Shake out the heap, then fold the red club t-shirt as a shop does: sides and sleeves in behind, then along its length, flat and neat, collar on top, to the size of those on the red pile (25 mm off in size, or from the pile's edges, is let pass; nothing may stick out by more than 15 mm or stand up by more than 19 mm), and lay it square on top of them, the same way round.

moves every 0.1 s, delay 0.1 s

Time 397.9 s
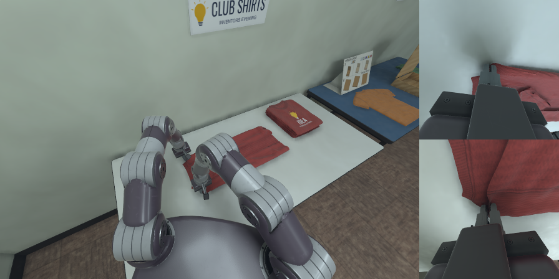C549 R491707338500600500589500546009e506585315 L462707389513599507588486545003e456593344

hold
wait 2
R503494500 L503495500
R506486501 L505487501
R508483502500500501495 L507482502499500502500
R508483502 L508481502498500504500
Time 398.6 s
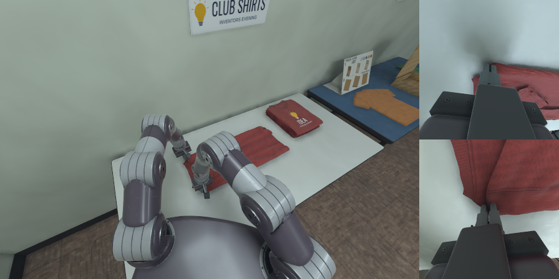C549 R493703338500600500589500546007e509581314 L463703389512599506588486546003e458590343

R509483503 L510482504498500505500
R509485503 L510485504498500504500
R506490502 L507490503498500503500
hold
L500499499500500500500
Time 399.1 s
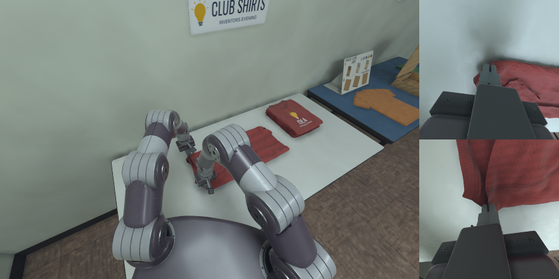C549 R496696340499600500589501546003e512576314 L467696391505600503589494546003e462587343

hold
hold
hold
hold
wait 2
R505495501 L506494501
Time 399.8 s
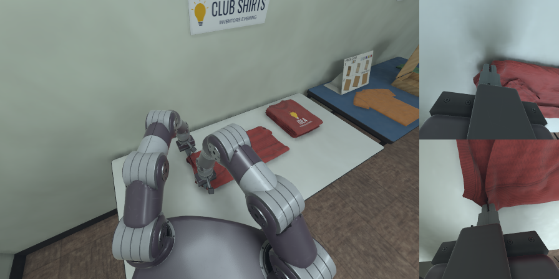C549 R496696340499600500589501546003e512576314 L467696391506600503589494546003e462587343

R510489504 L511489504501500501500
R515484506501500500500 L515485507
R518482507 L519482508501500501500
R520479509 L521478509502500501500
R522476511501500500500 L523475511504500501500
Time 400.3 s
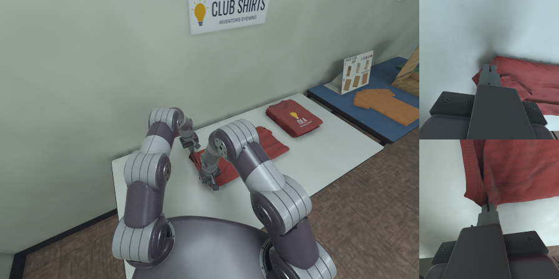C549 R503689343499600501589501546003e519568314 L474689394504600505589494546003e467583342

R523476511502501500500 L523475511504500501500
R523475511 L524475511504500501500
R524475511502500499500 L525475512505500500500
R524475511502500500500 L524476511506500499500
R524475511503500500500 L524475511507500498500
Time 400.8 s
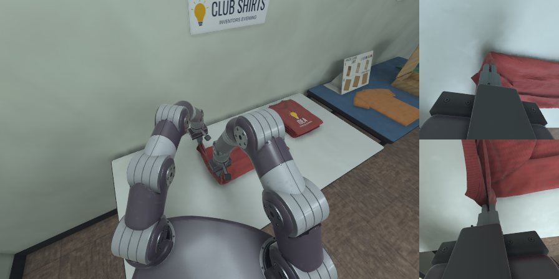C549 R515676349499600504589499546003e530559311 L487676401503599513589491545003e474577339

R524475512504500500500 L524474511508500497500
R523476511505500500500 L523475511509500497500
R523476511505500500500 L524476511510500496500
R524475512505500500500 L524475512510500495500
R524476512505500500500 L524475511510501495500
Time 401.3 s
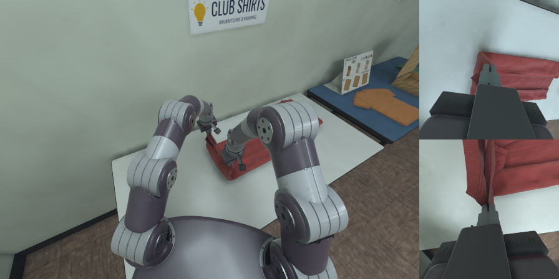C549 R528663356497599512589497546003e540550306 L500663408509595529588479543003e478571334

R524475512506500499500 L525475511510501495500
R525475512506500499500 L525475511510500495500
R525475512506500499500 L524475512510500495500
R524475512506501498500 L524475512510501495500
R524476512506501498500 L524475512510501494500
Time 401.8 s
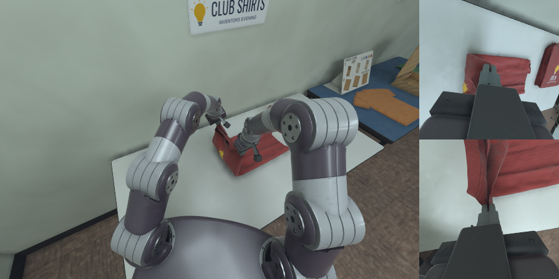C549 R541649363498597522589492545003e547544299 L513649415517587546585464537003e482567331

R524476512506500498500 L524475512509501494500
R522477510505500498500 L522477510508501494500
R519480509505500498500 L519481509508500495500
R515484508505500498500 L516484507507500496500
R512487506504501499500 L512487505505501496500
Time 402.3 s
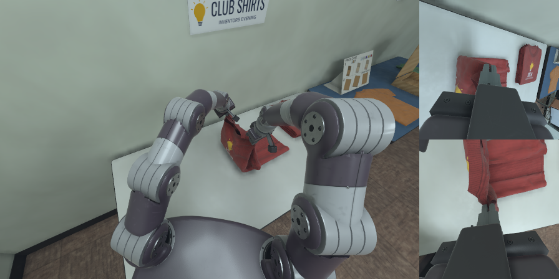C549 R553637369501595532589485544003e552541295 L525638421525577558582451530003e485566329

R507492502 L506492503
L501497500501500499500
R499499499500500499500
hold
hold
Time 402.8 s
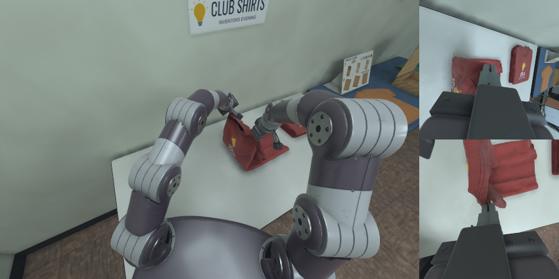C549 R556635371502594534589483543003e552540294 L528635423528574561580447528003e485566329

L500498499
hold
R499499499
hold
hold
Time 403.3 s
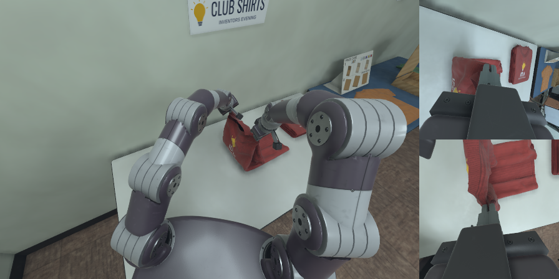C549 R556635371502594534589483543003e552540294 L528635423528575561580447528003e485566329

R499499499
hold
hold
hold
hold
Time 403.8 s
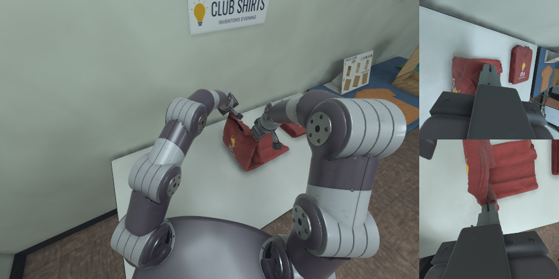C549 R556635371502594534589483543003e552540294 L528635423528575561580447528003e485566329

hold
hold
hold
hold
hold
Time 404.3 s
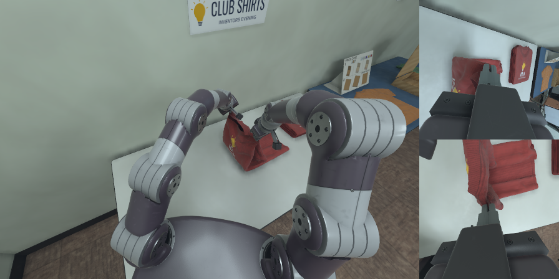C549 R556635371502594534589483543003e552540294 L528635423528575561580447528003e485566329

hold
hold
hold
hold
hold
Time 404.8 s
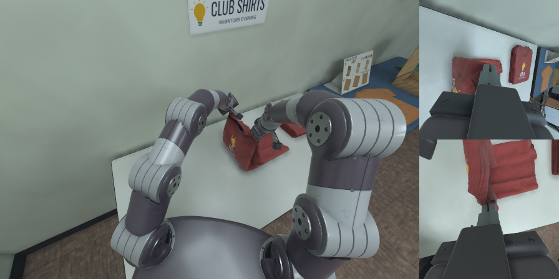C549 R556635371502594534589483543003e552540294 L528635423528575561580447528003e485566329

hold
hold
hold
hold
hold
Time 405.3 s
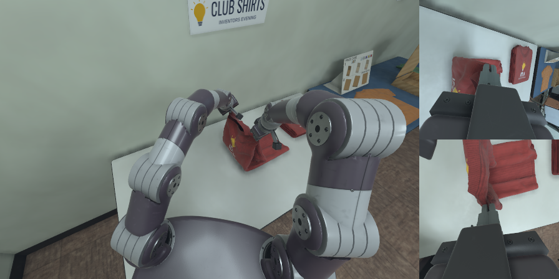C549 R556635371502594534589483543003e552540294 L528635423528575561580447528003e485566329

hold
hold
hold
hold
hold
R494504496499500500500 L494504496499500501500
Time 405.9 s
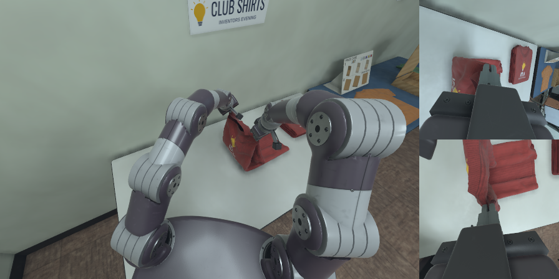C549 R556635371502594534589483543003e552540294 L528635423528575561580447528003e485566329

R487509493498499501500 L487510493497500502500
R483513491497499501500 L482513491495500503500
R480516489496500501500 L480516489494499504500
R477520487495500502500 L477519488493499505500
R475523486494499502500 L474522487492500506500
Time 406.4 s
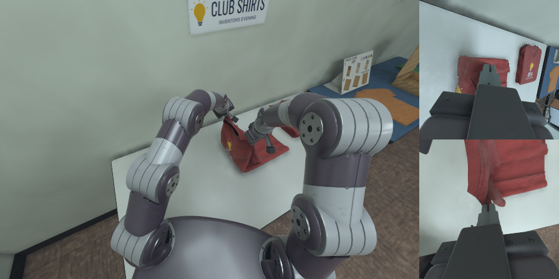C549 R548642367500596529589487544003e549543297 L520642419523581555583454532003e482566329

R474523486494499502500 L474523486491500506500
R474523486495500501500 L473523486491499506500
R474523486495500501500 L473523486492499505500
R474523485495499501500 L474523485491500505500
R475524485495499501500 L474524486491500505500
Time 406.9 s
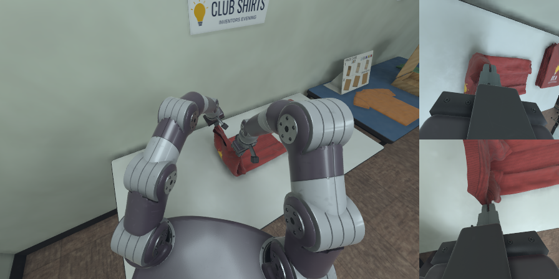C549 R533656360498598518589494546003e542548303 L506656411514590541587469539003e478568332

R475523486495500501500 L475524486491500505500
R475523487495500500500 L475524486490499504500
R475524486495500500500 L475523486490499504500
R476524486495500500500 L475523487491500504500
R476524486495500500500 L476524487491500504500
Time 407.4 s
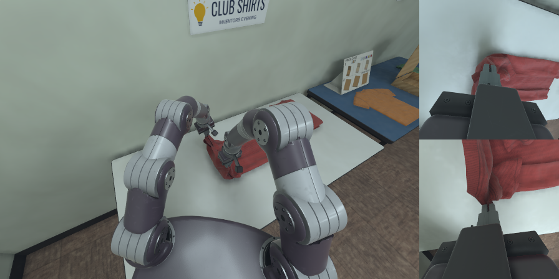C549 R520669352498600509589498546003e532556309 L492669404507597524588483544003e474573336

R476524486496500500500 L476524486491500503500
R477524486497500500500 L476523487492500503500
R477524486498500499500 L476524487493500503500
R477523487 L477524487494500502500
R477524487499500500500 L476524486494500501500
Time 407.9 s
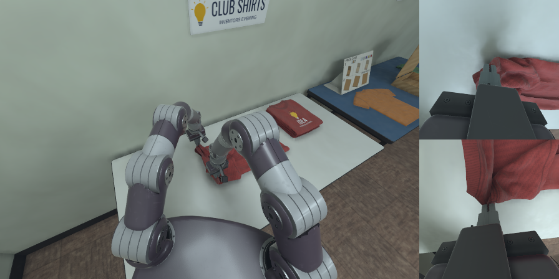C549 R507683345500600502589499546003e521566312 L478683397502600508589495546003e469581341

R477524487 L476524486495500501500
R477525487499500500500 L477525487496500501500
R478525487 L478525487497500501500
R481522488 L480522488
R484519490 L483519490
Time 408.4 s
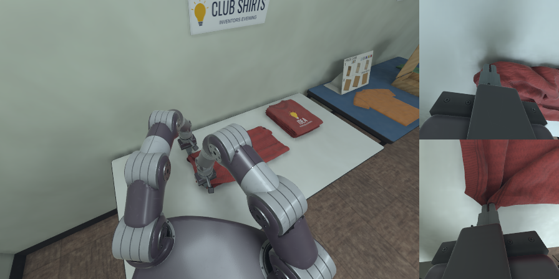C549 R494697339501600500589499546003e510578313 L466698390501600500589499546003e462589344

R487516492 L487516492
R490513494 L490513493
R495507496 L494506496
R499502498 L498501498
L501499499500500501500
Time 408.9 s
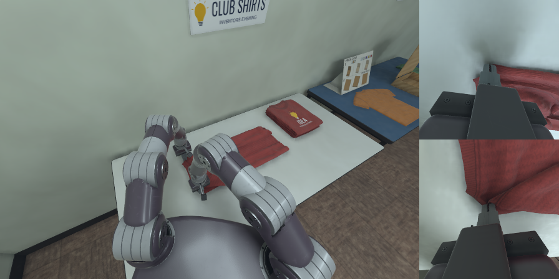C549 R489705336501600501589499546003e506583312 L460705388501600500589499546003e459592344

hold
hold
hold
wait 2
R502499500
hold
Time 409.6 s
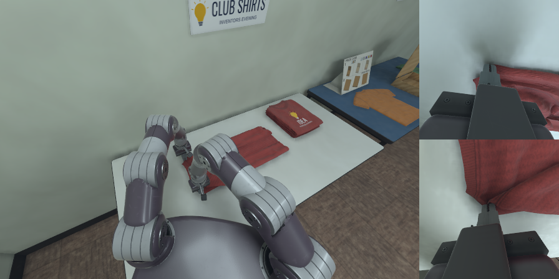C549 R489704336501600501589499546003e506583313 L460705388500600500589500546003e460592344

hold
hold
R499498498499499501520 L499497498500500500521
R498494497499499501527 L498493498500500500528
R497483497 L497482497
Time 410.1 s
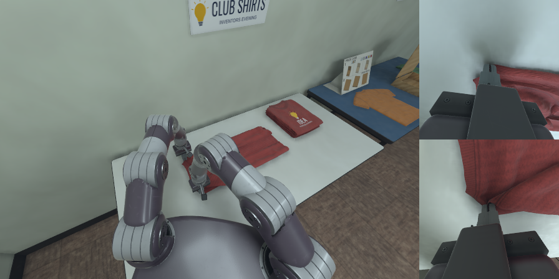C549 R488704336500600500588500547027e506582312 L460704387501600500589500546024e459591344

R498472497500500500504 L498471497500500501504
R510466499 L506467499500503501500
R523465503500500500504 L516467502500506500503
R532469506 L523471505500507500500
R536473508 L526473506499508500503
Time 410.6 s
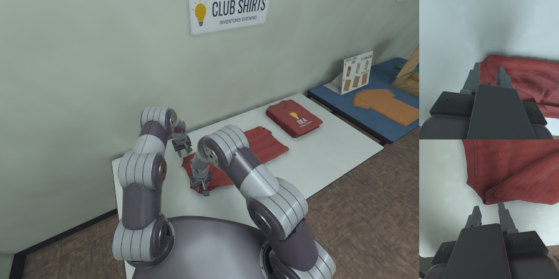C549 R494688337499600500588501547038e515568309 L463689388500600501591500541038e463579340

R539480508 L528476506499509500500
R541485508500500499504 L530478507500509500500
R543491508 L530482507500509500500
R544495509 L531484507500509500503
R540497508 L528488506500508499500
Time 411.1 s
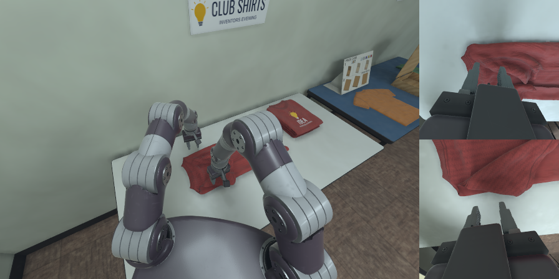C549 R516680341499600500588501547042e530560311 L479677392499600500597501525044e471576339

R535498507 L524491505500507499500
R529499506 L520494504500506500500
R523500504 L516496504500505500500
R514500502 L509498501
L503499499
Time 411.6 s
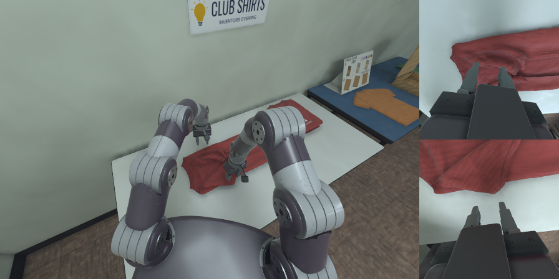C549 R531679345499600500588501547042e538560313 L490674395499600500599501513044e476578339

hold
R499499499
hold
hold
hold
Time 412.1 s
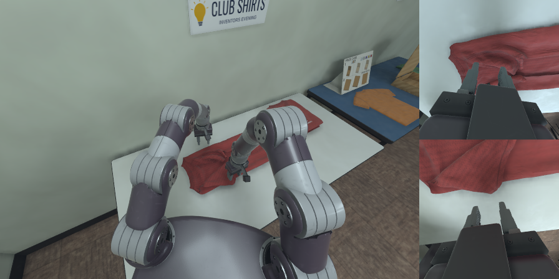C549 R532679345500600500588500547042e538560313 L490674395500600500599500513044e476578339

L499499499
hold
hold
hold
R504498499 L502500498501504500500
R509497500 L504501496501508500500
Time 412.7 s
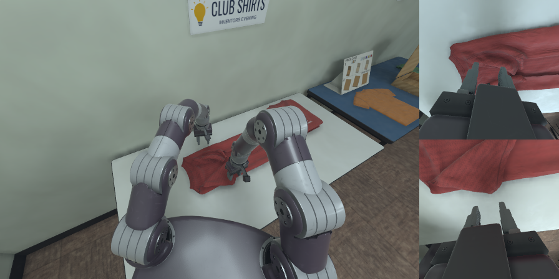C549 R532679345500600500588500547042e539559313 L490674395500600500599500511044e476578339

R512496500 L505501495500511500500
R514495499 L506501495500513500500
R516494499 L508502494500515500500
R518494500500501500500 L508503494500517500497
R518494500 L508504494500518500500
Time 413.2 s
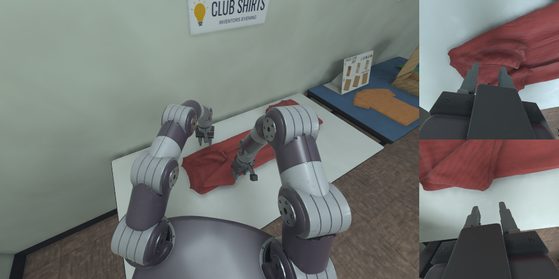C549 R540677345499600500589501546042e544557312 L494676393500600500599500484041e478578338

R517495499 L509505493500518500500
R517496499 L509505493500519499500
R516496498 L508504493500518499500
R515496498 L508505493500518500500
R515496498 L508505493500518500500
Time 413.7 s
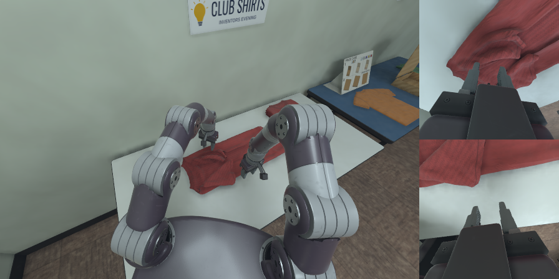C549 R549674345499600500589501546042e550556311 L499679389500600500587500451041e481579337

R514497498 L508505493500517500500
R514498498 L508506493500517500500
R514498498 L508507492500518500500
R513498497 L509507492500518500497
R512498497 L508507493501518499500
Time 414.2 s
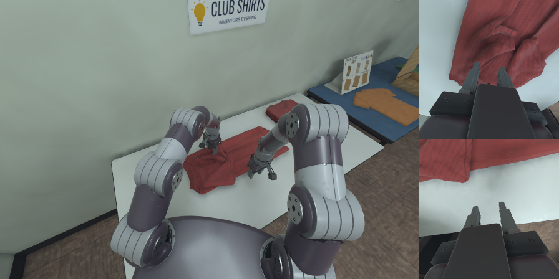C549 R557674344499600500589501546042e554555310 L503683386500600500565500424040e484581336

R512498497 L508507492501518499500
R512497497 L508508492500518500500
R512498497 L508509492500518500500
R512498497 L508509492500518500500
R511498497 L508509492500518500500
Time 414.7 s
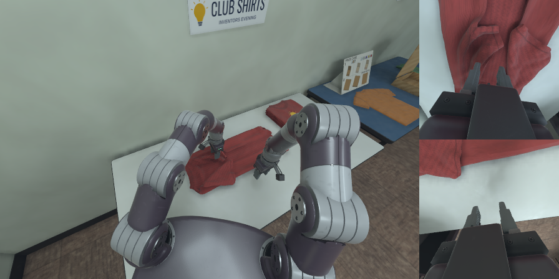C549 R564673343499600500589501546042e559554309 L508688382500600500535500406038e487583336

R509499497 L507509493500516500500
R508499497 L506508493500514500500
R506499497 L505507494500512499500
R504499497 L504505496500509499500
R502499498 L501502497500505500500
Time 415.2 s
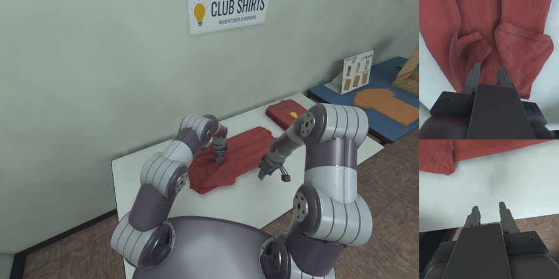C549 R568673342499600500589501546042e561554308 L512693379500600500511500401038e490586335

hold
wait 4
R499499499
R498499499
hold
hold
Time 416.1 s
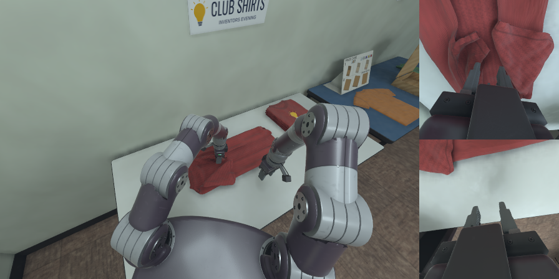C549 R568673342499600500589501546042e561554308 L512693379500600500509500400038e490586335

hold
R497501499501496500500 L499500500500500500497
R494502498501492500500
R491503498500489499500 L498501500
R489503499500488499500 L498502500
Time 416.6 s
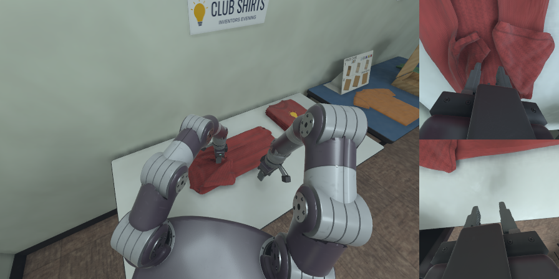C549 R566674341500600500583500555042e559555309 L511693379500600499509499400035e490586336

R487504499500485500500 L498502500
R486505499500483500497 L498502500501500500500
R486506499500483500500e493503508 L498502500e500501499
R486506498501483500500e496502505 L498502500500501500497e500502503
R486506499501482500500 L498502501
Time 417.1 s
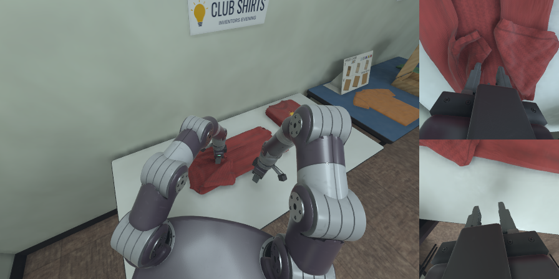C549 R559678341500600500563500578039e555557312 L510696380500600500509500400032e490588336

R486506499500482500500 L498503500
R486506499500483500500 L498502501
R486507499500482500500 L498502500
R486507500500482500497 L498502500501500500500
R486507500500483500500 L498502500
